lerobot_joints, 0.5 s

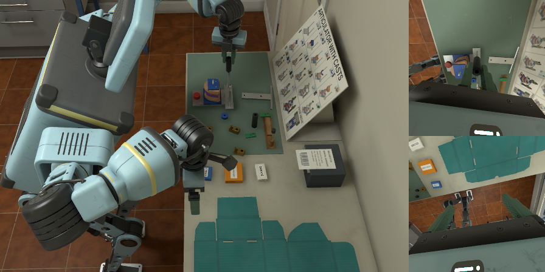R joints 25 127 28 119 131 -87 40, 375 -328 278, 0 0 -100, 0 -100 0, 110. L joints 143 54 -102 107 -78 92 -54, 498 287 154, 2 3 -100, 96 -26 1, 19. Torso joints 344. Base. Camera 397 -911 1206, 0 63 -78, 100 -2 -1
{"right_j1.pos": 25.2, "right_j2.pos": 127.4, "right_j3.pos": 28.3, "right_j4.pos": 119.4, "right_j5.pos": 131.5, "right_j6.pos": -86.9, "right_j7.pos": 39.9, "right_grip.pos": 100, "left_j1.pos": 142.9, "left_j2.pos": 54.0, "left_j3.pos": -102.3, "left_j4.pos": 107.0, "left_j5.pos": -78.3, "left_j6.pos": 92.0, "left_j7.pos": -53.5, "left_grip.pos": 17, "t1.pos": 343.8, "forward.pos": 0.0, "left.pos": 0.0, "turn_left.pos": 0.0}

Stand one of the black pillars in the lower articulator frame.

{"right_j1.pos": 25.1, "right_j2.pos": 127.4, "right_j3.pos": 28.3, "right_j4.pos": 119.3, "right_j5.pos": 131.5, "right_j6.pos": -86.9, "right_j7.pos": 39.8, "right_grip.pos": 100, "left_j1.pos": 141.5, "left_j2.pos": 54.3, "left_j3.pos": -102.8, "left_j4.pos": 107.7, "left_j5.pos": -79.6, "left_j6.pos": 90.7, "left_j7.pos": -53.0, "left_grip.pos": 10, "t1.pos": 343.7, "forward.pos": 0.0, "left.pos": 0.1, "turn_left.pos": 0.0}
